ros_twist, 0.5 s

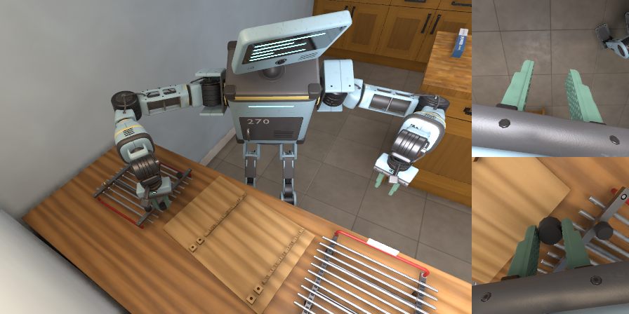R 480 -395 951, 0 0 -100, 31 -95 0, 26. L 395 398 985, -1 -1 -100, -66 -75 1, 38. Base. Camera 1006 -7 1754, -69 -12 -71, -10 99 -8

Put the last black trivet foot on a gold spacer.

right_twist: {linear: {x: -0.117, y: -0.260, z: 0.002}, angular: {x: 0.00, y: 0.02, z: -0.64}}
right_gripper: {position: 0.000}
left_twist: {linear: {x: 0.000, y: 0.000, z: 0.000}, angular: {x: 0.00, y: 0.00, z: 0.00}}
left_gripper: {position: 0.038}
cmd_vel: {linear: {x: 0.000, y: 0.000}, angular: {z: 0.000}}
